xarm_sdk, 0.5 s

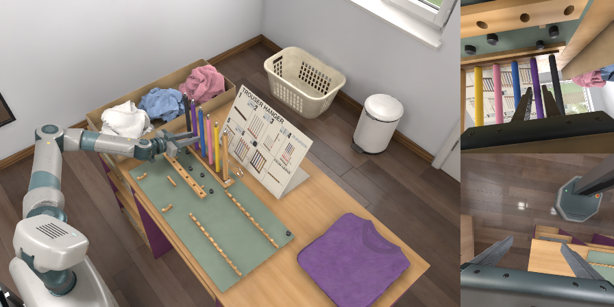R 332 -505 312, 0 0 -100, 0 100 0, 128. L 740 453 123, 94 0 -35, 0 100 0, 26. Base. Camera 143 -552 1442, 39 49 -78, 79 -62 0
right.set_servo_cartesian([331.8, -504.8, 312.5, 179.9, -0.1, 180.0])
right.set_gripper_position(850)
left.set_servo_cartesian([740.3, 452.6, 123.2, -179.7, 69.5, -179.9])
left.set_gripper_position(172)
base.move(0.0, 0.0, 0.0)

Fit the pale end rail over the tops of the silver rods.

left.set_servo_cartesian([696.0, 449.6, 126.0, -184.4, 67.8, -186.8])
left.set_gripper_position(238)
base.move(0.1, 0.0, 0.0)
